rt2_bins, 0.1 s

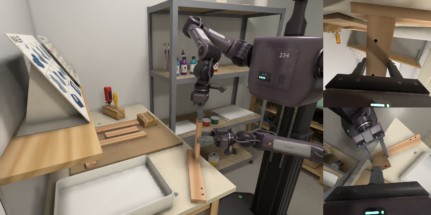R 398 -126 230, 0 0 -100, 76 64 0, 0. L 403 -115 130, 87 -50 0, 50 87 0, 59. Base. Camera 888 497 574, -40 -84 -36, -90 43 -1

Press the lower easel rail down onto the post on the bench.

0 128 128 128 128 128 128 255 128 128 128 128 128 128 69 128 128 128
